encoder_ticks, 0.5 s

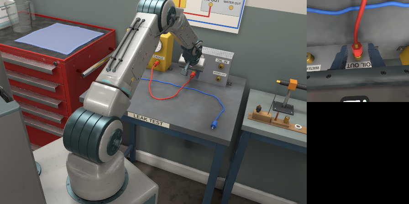R joints -20 52 -6 77 23 22 -25, 759 223 47, 47 21 -86, -40 92 1, 42. Torso joints 519. Base. Camera -205 -432 654, 61 56 -56, 71 -71 5
1819,2638,1977,2919,2306,2302,1767,42,519,0,0,2048

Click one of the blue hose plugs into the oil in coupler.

1788,2615,1937,2950,2314,2297,1823,42,519,0,0,2048
